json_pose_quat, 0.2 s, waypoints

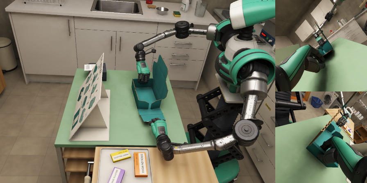R 520 -94 849, -1 0 -100, -42 91 1, 4, tips 15 38 124, 20 58 125, 4 55 125, -13 52 122, -28 54 110. L 434 284 828, 14 -68 -72, -13 71 -70, 6, tips 15 -36 125, 21 -57 125, 4 -58 125, -13 -58 121, -27 -60 109. Base. Camera 572 1133 1683, -1 -80 -60, -99 -5 9
{"right": {"position": [0.520, -0.094, 0.849], "rotation": [0.004, 0.216, -0.976, -0.002], "gripper": 0.004, "thumb": [0.015, 0.038, 0.124], "index": [0.020, 0.058, 0.125], "middle": [0.004, 0.055, 0.125], "ring": [-0.013, 0.052, 0.122], "little": [-0.028, 0.054, 0.110]}, "left": {"position": [0.434, 0.284, 0.828], "rotation": [0.041, -0.088, 0.923, -0.373], "gripper": 0.006, "thumb": [0.015, -0.036, 0.125], "index": [0.021, -0.057, 0.125], "middle": [0.004, -0.058, 0.125], "ring": [-0.013, -0.058, 0.121], "little": [-0.027, -0.060, 0.109]}, "base": [0.000, 0.000, 0.000]}

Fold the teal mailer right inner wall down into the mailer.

{"right": {"position": [0.520, -0.093, 0.849], "rotation": [0.004, 0.214, -0.977, -0.003], "gripper": 0.000, "thumb": [0.014, 0.067, 0.110], "index": [0.020, 0.041, 0.118], "middle": [0.005, 0.047, 0.122], "ring": [-0.012, 0.048, 0.120]}, "left": {"position": [0.430, 0.273, 0.828], "rotation": [0.041, -0.087, 0.924, -0.370], "thumb": [0.015, -0.036, 0.124], "index": [0.021, -0.057, 0.126], "ring": [-0.013, -0.059, 0.122], "little": [-0.028, -0.060, 0.109]}}
